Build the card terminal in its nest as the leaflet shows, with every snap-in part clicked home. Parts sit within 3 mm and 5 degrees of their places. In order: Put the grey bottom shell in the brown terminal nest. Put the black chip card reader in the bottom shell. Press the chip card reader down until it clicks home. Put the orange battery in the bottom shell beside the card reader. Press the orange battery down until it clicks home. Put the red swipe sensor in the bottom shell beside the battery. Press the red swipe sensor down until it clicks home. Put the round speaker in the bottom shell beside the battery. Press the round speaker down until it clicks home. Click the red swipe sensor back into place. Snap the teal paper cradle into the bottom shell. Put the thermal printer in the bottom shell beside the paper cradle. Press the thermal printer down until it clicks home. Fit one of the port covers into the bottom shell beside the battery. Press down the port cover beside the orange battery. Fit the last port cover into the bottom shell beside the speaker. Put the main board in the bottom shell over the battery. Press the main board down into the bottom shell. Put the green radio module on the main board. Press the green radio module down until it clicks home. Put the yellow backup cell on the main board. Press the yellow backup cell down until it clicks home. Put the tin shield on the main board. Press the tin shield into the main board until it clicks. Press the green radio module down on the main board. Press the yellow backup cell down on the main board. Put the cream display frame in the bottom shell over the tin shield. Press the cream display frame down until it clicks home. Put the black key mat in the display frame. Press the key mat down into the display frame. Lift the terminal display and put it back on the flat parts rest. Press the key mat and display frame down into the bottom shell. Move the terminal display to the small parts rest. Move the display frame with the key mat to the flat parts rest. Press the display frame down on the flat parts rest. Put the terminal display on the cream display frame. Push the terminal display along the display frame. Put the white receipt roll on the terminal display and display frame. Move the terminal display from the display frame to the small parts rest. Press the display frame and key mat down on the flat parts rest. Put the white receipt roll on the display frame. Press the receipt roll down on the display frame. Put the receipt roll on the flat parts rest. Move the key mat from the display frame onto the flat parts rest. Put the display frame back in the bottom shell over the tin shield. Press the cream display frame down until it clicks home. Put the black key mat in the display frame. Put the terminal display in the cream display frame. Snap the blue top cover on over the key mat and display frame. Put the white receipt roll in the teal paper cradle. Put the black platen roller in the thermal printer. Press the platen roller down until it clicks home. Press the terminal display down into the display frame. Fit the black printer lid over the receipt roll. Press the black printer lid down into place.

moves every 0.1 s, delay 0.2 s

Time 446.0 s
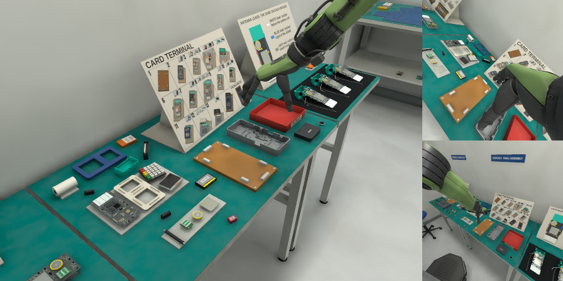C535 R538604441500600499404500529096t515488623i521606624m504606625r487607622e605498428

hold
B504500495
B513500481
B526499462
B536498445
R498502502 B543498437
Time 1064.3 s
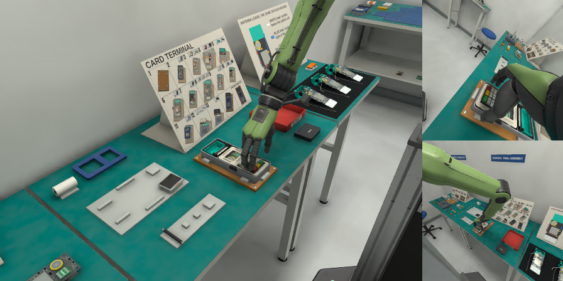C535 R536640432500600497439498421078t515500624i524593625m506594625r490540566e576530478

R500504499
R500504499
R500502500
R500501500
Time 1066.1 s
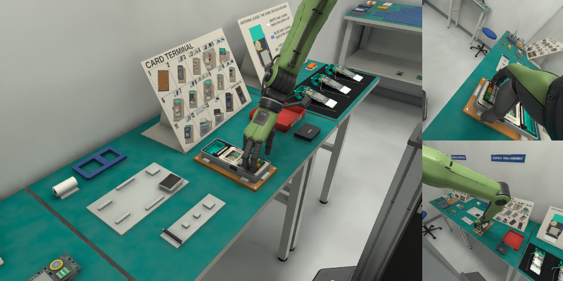C535 R537642433500600497440497420079t515500624i524594625m506594625r490540566e577532478

R502500503i500498500m500498500
R502500503
R503500503i500496500m500496500
R503500503i499496501
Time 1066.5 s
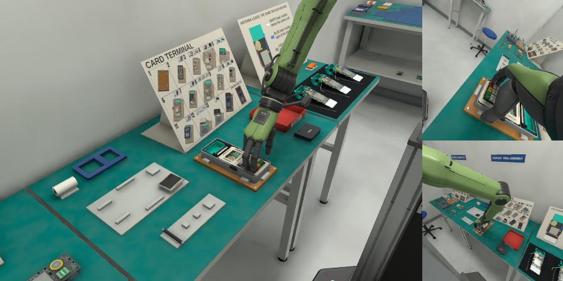C535 R537642434501600497439498421080t515500624i524595625m506596625r490540566e577532478

R503500504i499496501
R503501505501500499500i500495501m500495500
R504501505i500494501m500494501
R504501505m500493501
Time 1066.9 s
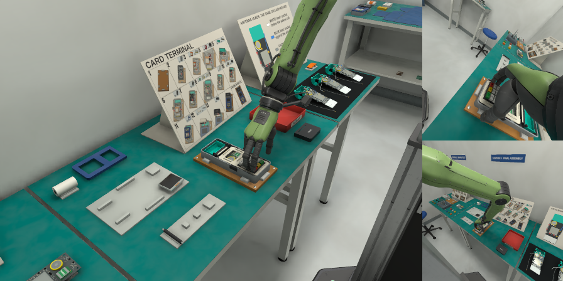C535 R537642434501600496440498420081t515500624i523596625m506596625r490540566e577531478

R504500506i500493501m500492501
R504500507i500492501m500491500
R505501507i500491501m500490500
R506501507
R506501508502500499500i500490501m500489500
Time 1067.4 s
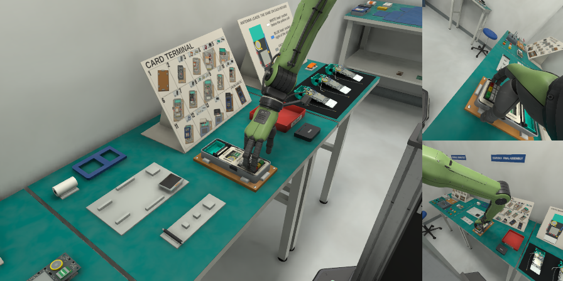C535 R538642434501600496440498420082t515500624i524597625m506597625r490540566e577531479

R507501509i500489501m500488500
R507501510m500487500
R507501511i500488502m501486500
R508501511502500498500i500487502m501485500
R508501512i500486501
R508501512i499485501m500483499
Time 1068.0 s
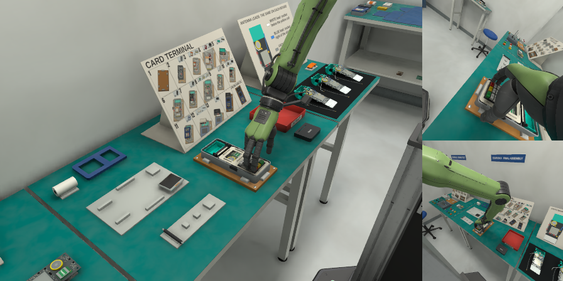C535 R538642434501600496440497420082t515500624i524597625m506598625r490540566e577531479

R509501512i499485501m500482499
R509502512i499488501m500482499
R499500501500500500500i500488501m501483500
Rm501482500
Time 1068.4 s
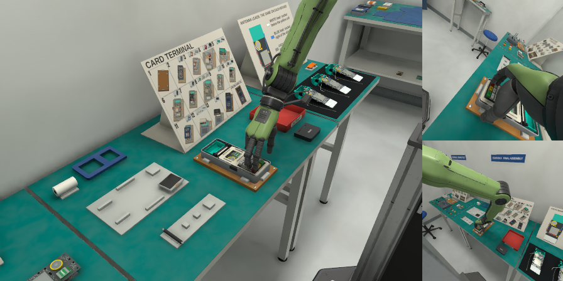C535 R538642434501600494441496420079t515500624i523593625m506596624r490540566e577531479

hold
Ri500498500m500491500
Ri500499500m500491501
Ri500501500m500492501
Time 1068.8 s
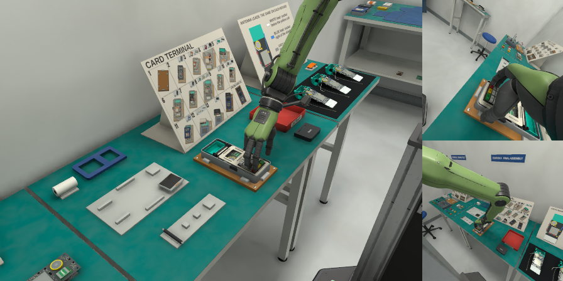C535 R537642433500600492441493419072t515500624i524585626m507589624r490540566e578532478

Ri500502500m500493501
Ri500503500m500494501
Ri500503500m500494501
R503499505i500504500m500495501
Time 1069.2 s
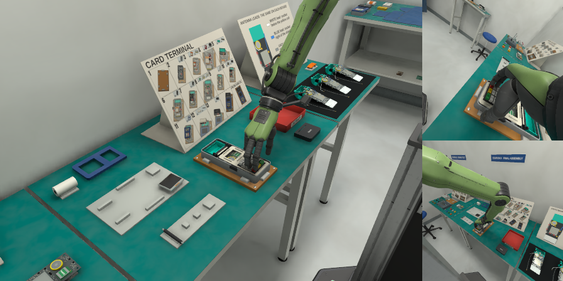C535 R537642433500600492441494419073t515500624i524587626m507590625r490540566e577532478

R502499504i500505500
R502498503i500506500m500496501
R501498502m500497501
R501497502i500503499
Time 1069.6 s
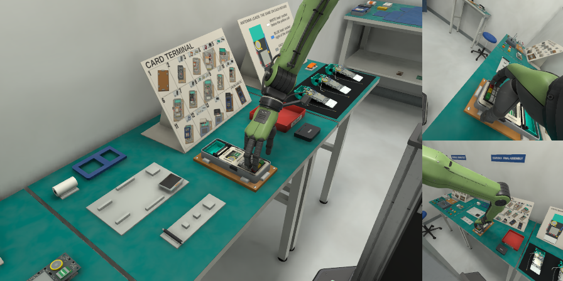C535 R537642433500600492441494419074t515500624i524590626m506590625r490540566e577532478

R500497501i500500499m500499501
R500497501m500500501
R500497500i500499500m500501501
Rm500503500
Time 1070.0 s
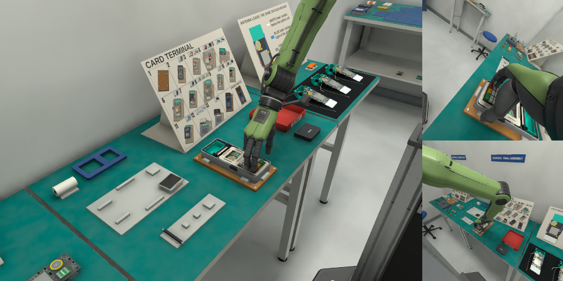C535 R537641433501600493441495420076t515500624i524594625m507589626r490540566e576531478

hold
Rm500503499
hold
R500497500
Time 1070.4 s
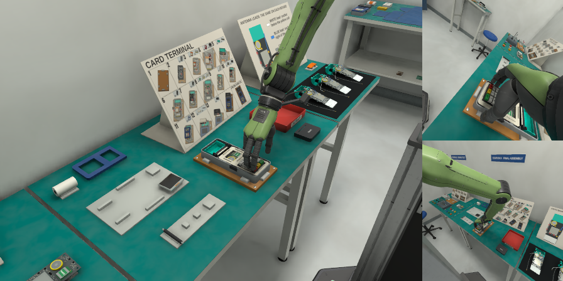C535 R537641433501600494441496419077t515500624i524593625m507591626r490540566e576530479

R500493500e500493500
R500490500e500490500
R501493500
hold
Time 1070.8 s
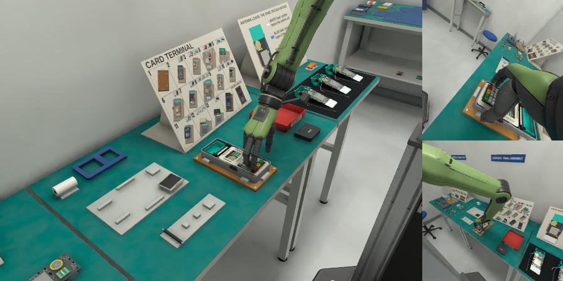C535 R537639433501600494441496420078t515500624i524593625m507593625r490540566e576529479

hold
hold
hold
hold
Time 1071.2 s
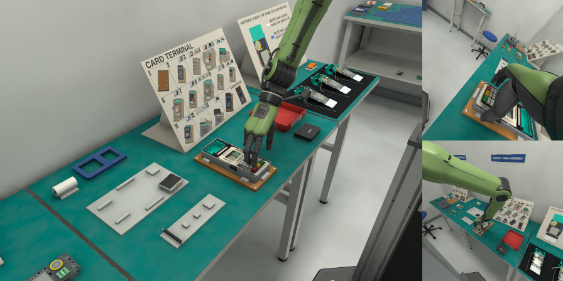C535 R537638433502600494441496420078t515500624i524593625m507593625r490540566e576527479

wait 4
R496497497t500499500i500501500m500501500
R492495494501501500500t500497500i500503500m500504500
R486492491502501500500
R483489489502501500500t500497500i500503500m500503500
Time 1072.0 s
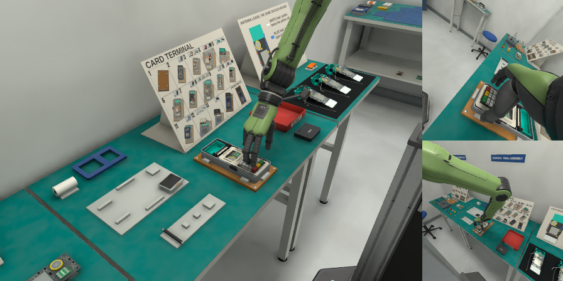C535 R536637432502600495441497420079t515499624i524594625m507593625r490540566e575527479

R482488486502501500500m500502500
R484489487502502501500t500497500i500503500m499503500
R487490489502502501500t500498500
R490492492i500501500
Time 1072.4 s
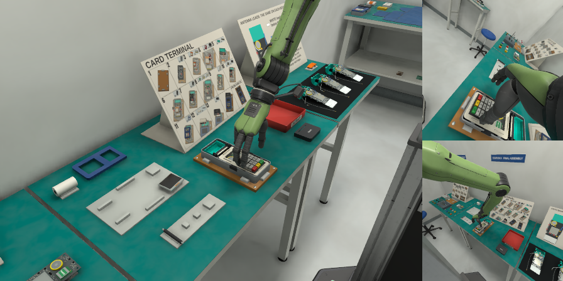C535 R529633428501600498439499421087t515496624i524598625m507597625r490540566e569524478

R494495496
R498498498
hold
hold
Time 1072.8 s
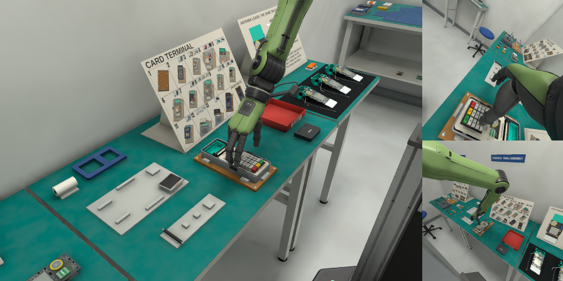C535 R526630425501600499438500421090t515494624i524600625m506599625r490540566e565522477

hold
R500500500
R500503500
R500509500e500509500
R500517500501500500500e499516500
R500521499e498521500
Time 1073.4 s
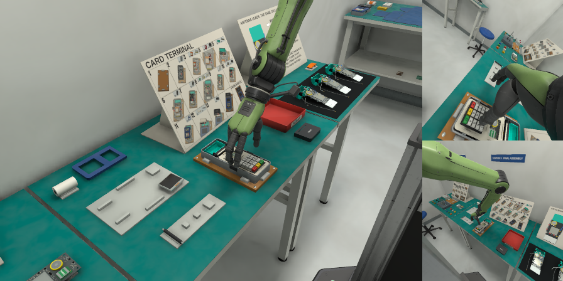C535 R526630425501600499438499422090t515494624i524599625m506599625r490540566e565523477

R499519499e499519500
R500511500
R500504500
hold
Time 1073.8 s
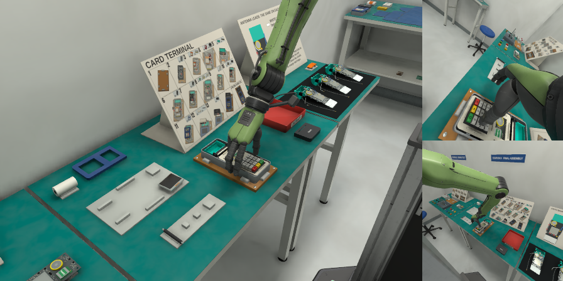C535 R526638425501600500438500422090t515494624i524599625m506599625r490540566e565530477

hold
hold
hold
hold
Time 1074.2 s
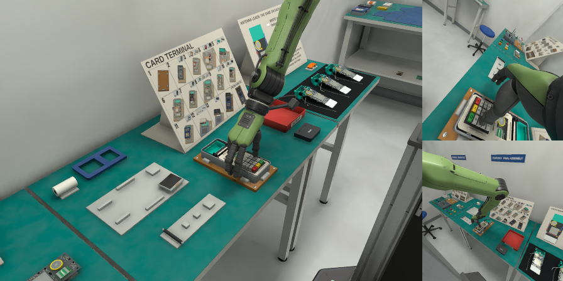C535 R526639425500600500438500422090t515494624i524599625m506599625r490540566e565531477

R500501500e498501500
R501502500
R500503499e499503500
R500503499
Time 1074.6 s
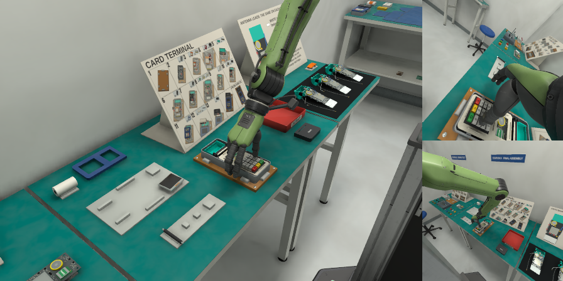C535 R526639425500600500438500422090t515494624i524599625m506599625r490540566e565531477

R500503500
hold
hold
hold
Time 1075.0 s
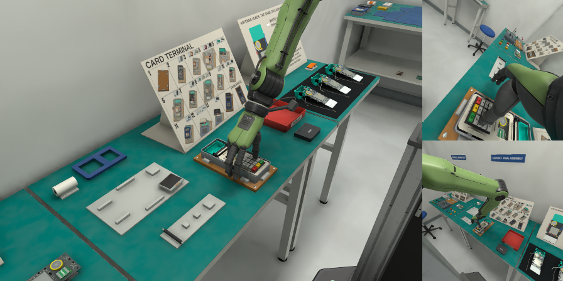C535 R526640425500600500438500422090t515494624i524599625m506599625r490540566e565532477

hold
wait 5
R500501500e497501500
R500502500
hold
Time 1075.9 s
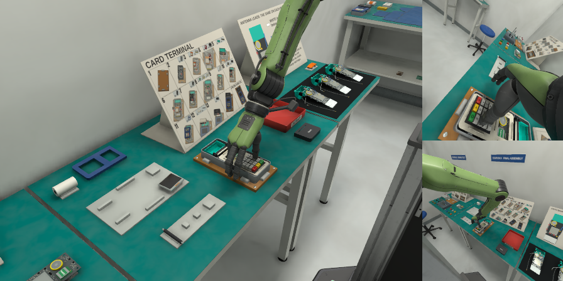C535 R526640425500600500438500422090t515494624i524599625m506599625r490540566e566533477

hold
R500501500
Rt500501501
hold
hold
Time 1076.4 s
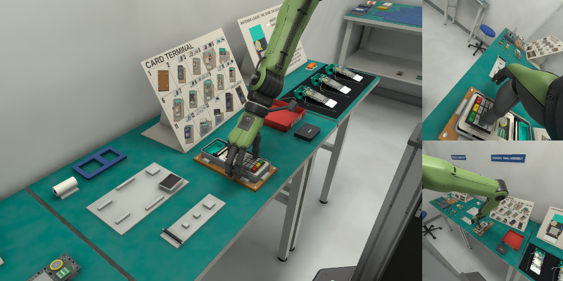C535 R526641425501600500438500422091t515494624i524599625m506599625r490540566e565532477

Rt500501500
hold
R500501500
R500502500
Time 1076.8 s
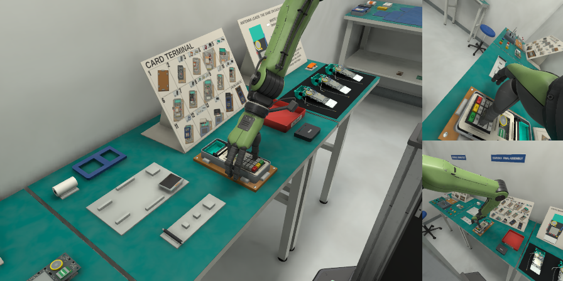C535 R526641425500600500438500422090t515494625i524599625m506599625r490540566e565533477

hold
hold
Rt501502500
hold
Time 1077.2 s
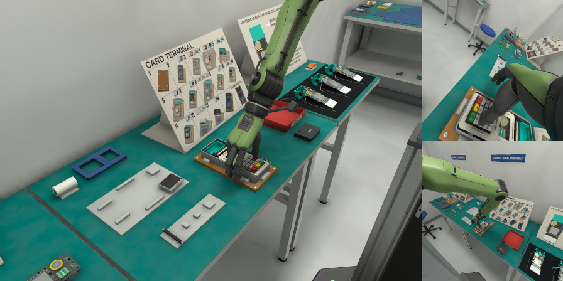C535 R526641425501600500438500422091t515494624i524599625m506599625r490540566e565533477

hold
hold
hold
hold
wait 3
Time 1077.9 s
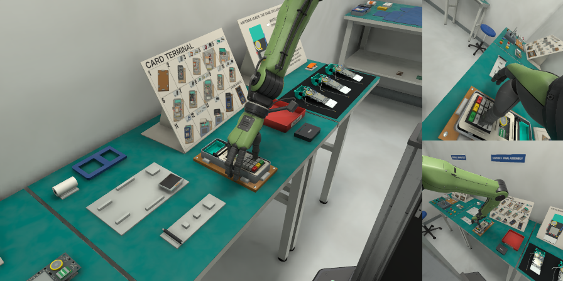C535 R526641425501600500438501422090t515494624i524599625m506599625r490540566e565533477

Rt501502501
R500502500
Rt501503501
hold
R500503500
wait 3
Rt501503500
hold
hold
